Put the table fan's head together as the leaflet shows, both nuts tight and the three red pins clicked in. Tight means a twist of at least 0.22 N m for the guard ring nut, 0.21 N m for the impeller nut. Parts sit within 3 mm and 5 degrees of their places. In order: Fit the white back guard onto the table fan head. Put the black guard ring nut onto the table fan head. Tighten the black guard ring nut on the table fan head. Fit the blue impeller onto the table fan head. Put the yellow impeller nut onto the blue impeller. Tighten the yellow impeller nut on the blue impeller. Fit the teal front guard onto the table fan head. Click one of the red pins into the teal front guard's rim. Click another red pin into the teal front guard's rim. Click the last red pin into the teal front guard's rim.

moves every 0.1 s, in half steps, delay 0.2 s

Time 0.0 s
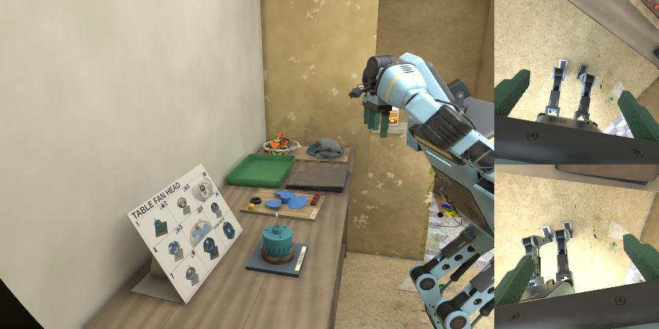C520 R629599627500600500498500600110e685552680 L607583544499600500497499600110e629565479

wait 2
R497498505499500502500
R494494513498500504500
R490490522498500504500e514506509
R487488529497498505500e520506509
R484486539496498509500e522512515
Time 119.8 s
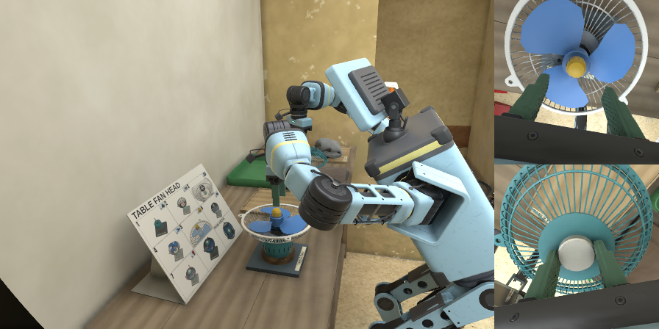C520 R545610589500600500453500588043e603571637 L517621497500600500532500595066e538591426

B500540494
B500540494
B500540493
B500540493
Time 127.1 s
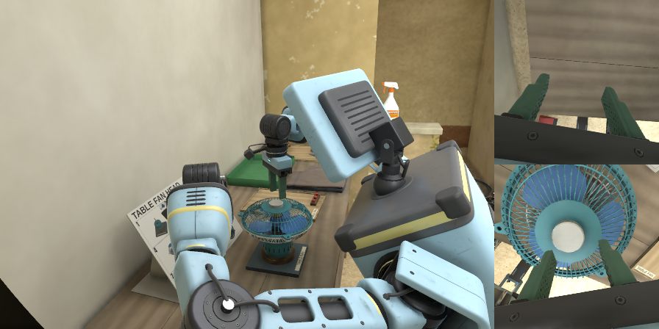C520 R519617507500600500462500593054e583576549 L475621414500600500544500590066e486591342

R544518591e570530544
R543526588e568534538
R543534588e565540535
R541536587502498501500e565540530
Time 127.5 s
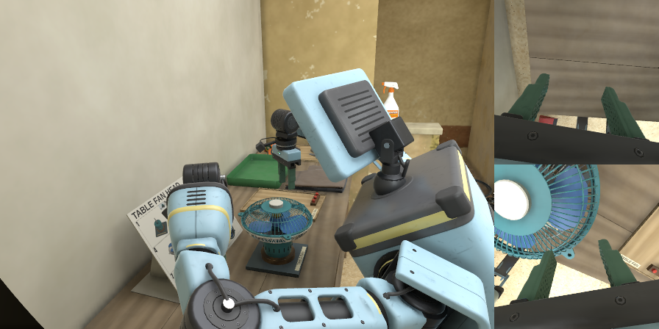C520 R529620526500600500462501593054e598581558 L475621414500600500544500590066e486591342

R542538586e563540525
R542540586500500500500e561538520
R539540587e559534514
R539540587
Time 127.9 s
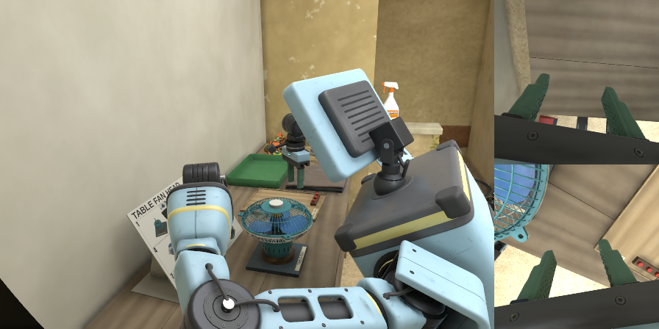C520 R539629546500600500462500592054e612590563 L475621414500600500544500590066e486591342

R542540586
R542540586
R539540587
R539540587
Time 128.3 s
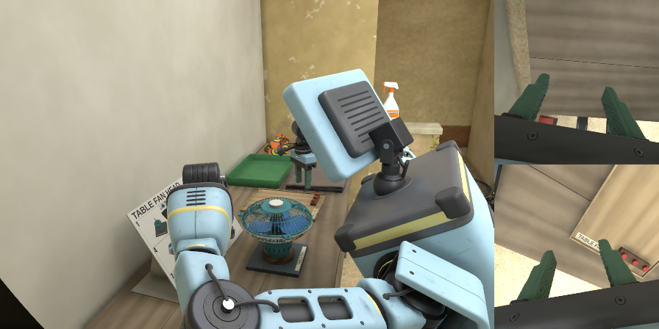C520 R548638565500600500462500592054e624598565 L475621414500600500544500590066e486591342

R542540586e536520499
R542538586500500500500e529514498
R539538587e523512498
R540540585
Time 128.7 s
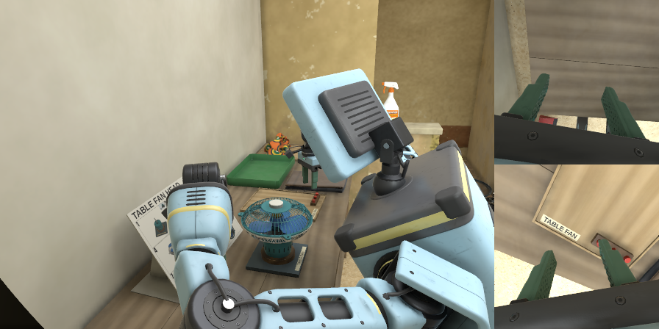C520 R558647584500600500462500592054e632603565 L475621414500600500544500590066e486590342

R538538584
R537536577
R529530562
R521520545
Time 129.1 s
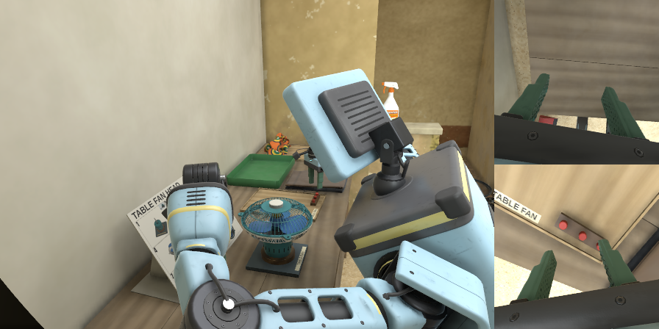C520 R567655602500600499461501592054e634606565 L475621414500600500544500590066e486591342

R509510524
hold
hold
hold
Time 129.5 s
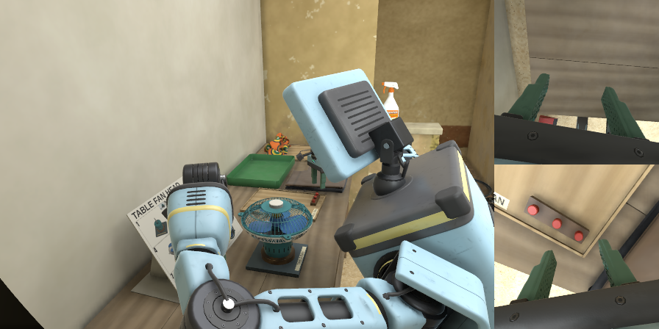C520 R570658608500600500461500592054e634607565 L475621414500600500544500590066e486591342

R499510502500500500471
R497520505
R496526505
R497526501
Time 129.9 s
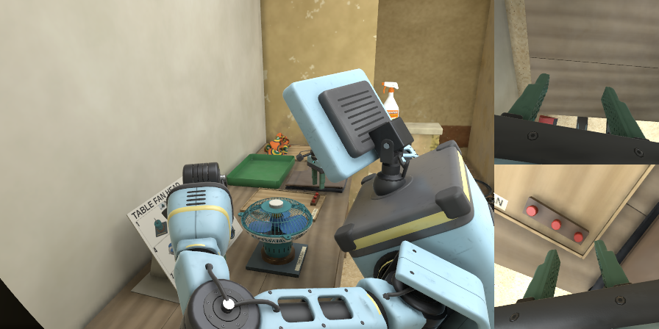C520 R570660608500600500461500592030e633607565 L475621414500600500544500590066e486591342

R500526500
R500526500
R499526502
R499526502
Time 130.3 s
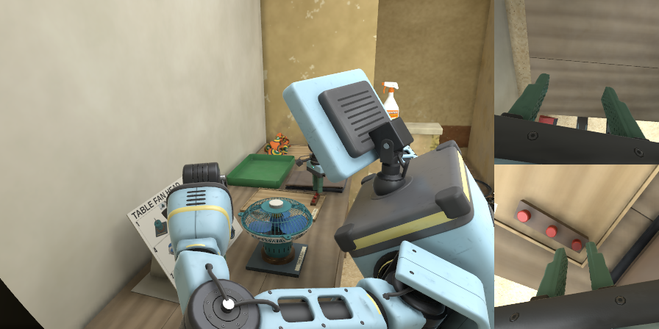C520 R569666608500600500461500592025e633608565 L475621414500600500544500590066e486591342

R500516500
hold
hold
hold
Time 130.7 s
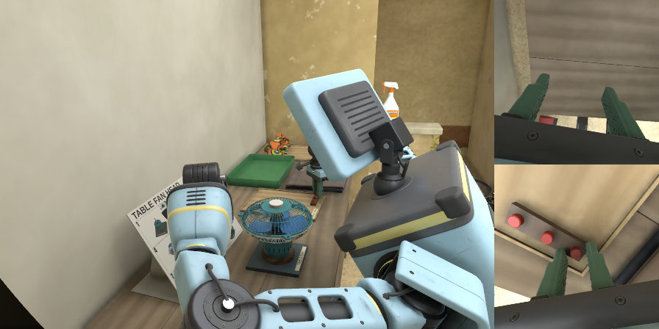C520 R569670609500600500461500592025e632609565 L475621414500600500544500590066e486591342

R500500500500500500475
hold
hold
hold
hold
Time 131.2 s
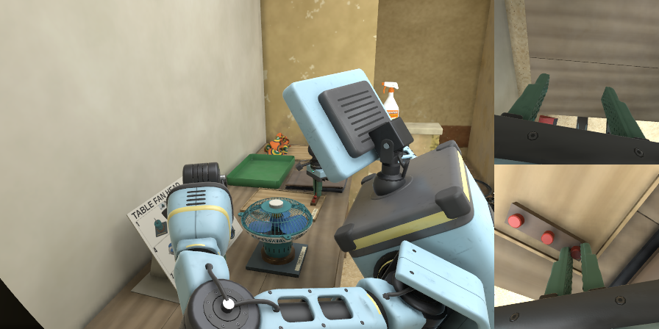C520 R569670609500600500461500592012e633609565 L475621414500600500544500590066e486591342

hold
R501470498
R499442493
R492432474500498500500
R486436454500494500500e508484497
